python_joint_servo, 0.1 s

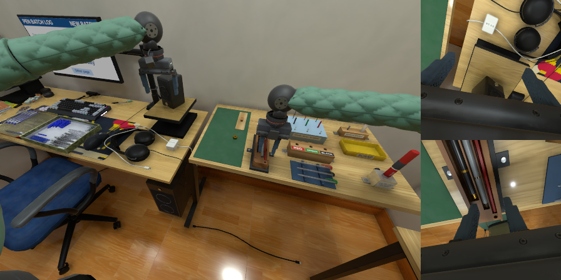R joints 93 49 -96 122 96 -86 -99, 616 -154 69, -11 2 -99, -14 -99 0, 40. L joints 102 55 -89 108 100 -98 54, 733 285 236, 0 0 -100, 0 100 0, 110. Torso joints 556. Camera 146 11 520, 74 9 -67, 13 -99 0
right.servo_j([1.626, 0.852, -1.681, 2.138, 1.670, -1.507, -1.721])
right.gripper.move(0.040)
left.servo_j([1.776, 0.958, -1.549, 1.891, 1.737, -1.709, 0.946])
left.gripper.move(0.110)
torso.move(0.556)

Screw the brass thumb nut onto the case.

right.servo_j([1.640, 0.802, -1.662, 2.091, 1.680, -1.528, -1.773])
left.servo_j([1.775, 0.958, -1.549, 1.890, 1.737, -1.709, 0.945])
